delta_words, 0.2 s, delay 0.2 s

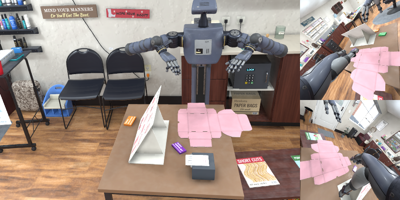R 102 718 1616, 10 98 -14, 60 -18 -78, 96, tips 15 -12 123, 21 106 124, 4 106 125, -13 107 122, -28 104 102. L 499 718 1564, -14 98 -11, 78 17 60, 44, tips 76 -84 85, 26 -139 103, 4 -148 108, -16 -138 105, -35 -114 95. Base. Camera 1828, -3 49 87, 100 6 0

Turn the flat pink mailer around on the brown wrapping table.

R right 0t503502501i500501500m500500500r500500500l500500500 L right 0 close 15t479481491i500495494m500494494r498493493l495491490 B500500500
